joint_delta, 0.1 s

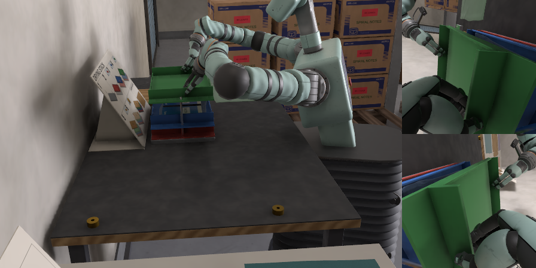R joints 87 65 -46 95 131 -74 -53, 603 -124 998, 55 19 -81, -33 94 0, 0, tips 13 32 103, 17 45 103, 4 45 102. L joints 104 86 -68 134 90 -63 19, 504 153 997, 55 19 -81, -33 94 -1, 0, tips 14 -33 103, 19 -45 104, 4 -46 103. Torso joints 138. Base. Camera 44 1509 1444, 27 -88 -39, -96 -28 -3

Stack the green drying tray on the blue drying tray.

R496500501503497504499499t503526486i500485493m500493496 L497499499502494501503499t503475487i498516492m500506497 B500500500
